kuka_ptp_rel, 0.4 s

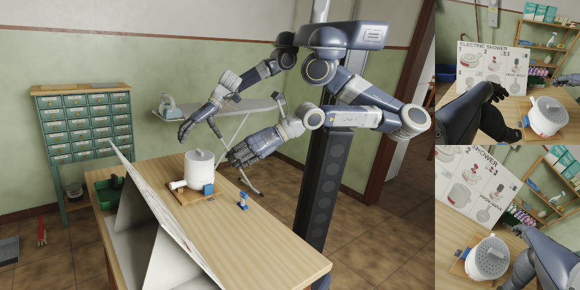R joints -10 60 -69 83 25 -85 57, 454 167 198, 0 0 -100, 92 40 0, 96, tips 15 -28 114, 21 124 113, 4 121 116, -13 121 112, -27 111 97. L joints -31 -61 56 136 50 -35 52, 333 310 213, 48 -50 -72, -73 -69 -1, 76, tips 15 -1 124, 21 -92 126, 4 -93 126, -12 -92 122, -27 -94 107. Torso joints 674. Base. Camera 449 1039 536, -6 -92 -38, -100 4 5

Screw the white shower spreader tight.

R: PTP_REL {A1 12.14, A2 -1.67, A3 0.06, A4 13.86, A5 6.10, A6 -2.16, A7 -11.20}
R: SET_little({little_x -0.3, little_y 4.4, little_z -3.0})
L: PTP_REL {A1 -0.17, A2 -0.18, A3 0.13, A4 -0.30, A5 0.45, A6 0.27, A7 -0.21}
L: GRIP(75.9)
SET_base({forward 0.0, left 0.1, turn_left 0.05})
